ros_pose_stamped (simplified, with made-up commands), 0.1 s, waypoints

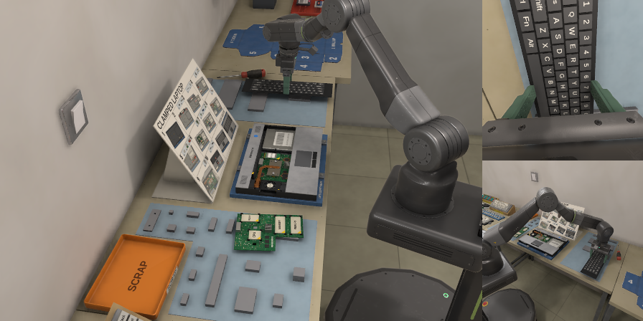R 640 -378 840, 0 0 -100, -32 95 0, 86. Base. Camera -28 1139 1744, 40 -69 -60, -87 -48 -2
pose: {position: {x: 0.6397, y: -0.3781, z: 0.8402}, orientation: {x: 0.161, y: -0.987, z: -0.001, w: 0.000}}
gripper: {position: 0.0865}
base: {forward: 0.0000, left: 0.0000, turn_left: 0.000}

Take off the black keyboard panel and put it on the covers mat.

pose: {position: {x: 0.6391, y: -0.3779, z: 0.8370}, orientation: {x: 0.161, y: -0.987, z: 0.000, w: 0.000}}
gripper: {position: 0.0765}
base: {forward: -0.0001, left: 0.0003, turn_left: 0.000}
